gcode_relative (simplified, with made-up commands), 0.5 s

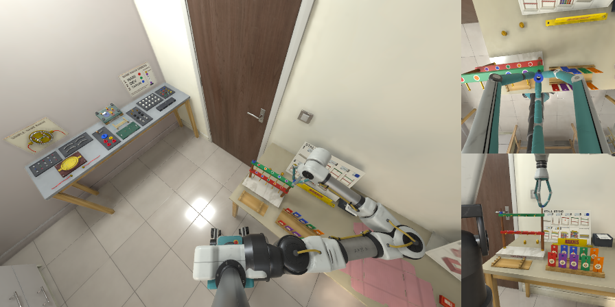R 377 -403 325, 4 -1 -100, -96 -28 -4, 16, tips 0 -14 198, 13 8 199, -11 7 199. Base. Camera 45 -14 1195, 53 -1 -85, -3 -100 -1

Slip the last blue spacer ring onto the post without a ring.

G91 G1 X-0.2 Y0.2 Z-12.3 A0.0 B0.0 C0.0 S1.1
